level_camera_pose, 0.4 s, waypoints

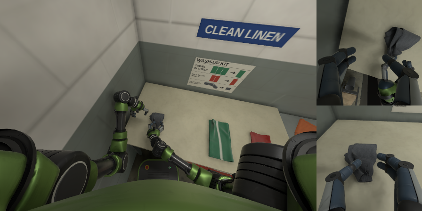R -5 780 328, 25 45 86, 97 -12 -22, 36, tips 0 -27 145, 12 26 146, -12 26 147. L -137 708 369, 0 100 0, 100 0 8, 61, tips 0 40 145, 12 -39 147, -12 -39 147. Base. Camera 1707, 0 84 53, 100 0 0
R499695332525545586597488478036t500500500i500500500m500500500 L466677342500600500600500508061t500500500i500500500m500500500 B500500500

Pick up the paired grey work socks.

R515684327517560578590458513036 L466677342500600500600500508062
